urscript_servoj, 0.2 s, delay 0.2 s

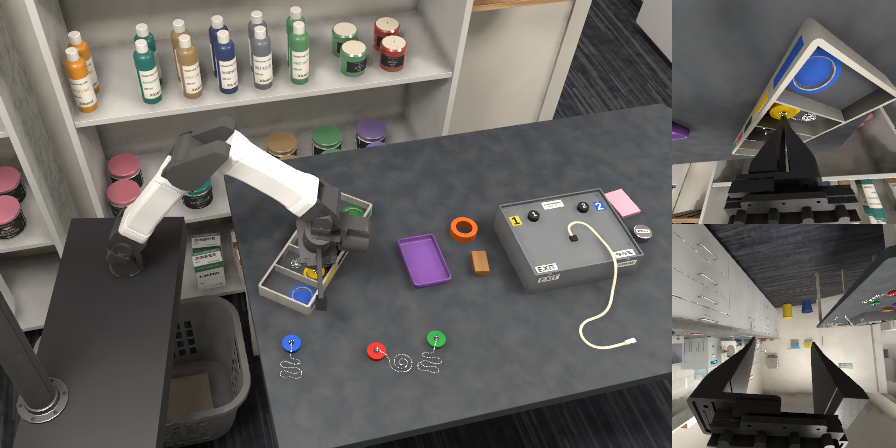R joints -38 -54 147 35 56 -15, 272 -354 188, 85 5 -52, 2 99 14, 75. L joints 6 35 92 60 119 104, 449 302 38, -4 49 -87, -99 -10 -1, 0. Camera 415 -623 1254, 5 65 -76, 100 -4 3
servoj([-0.6552, -0.9373, 2.5736, 0.6157, 0.9742, -0.2608]) # right
rq_move(0) # right
servoj([0.1095, 0.6038, 1.5984, 1.0507, 2.0728, 1.8115]) # left
rq_move(254) # left

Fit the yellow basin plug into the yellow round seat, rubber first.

servoj([0.1097, 0.6112, 1.6013, 1.0418, 2.0740, 1.8115]) # left
rq_move(255) # left
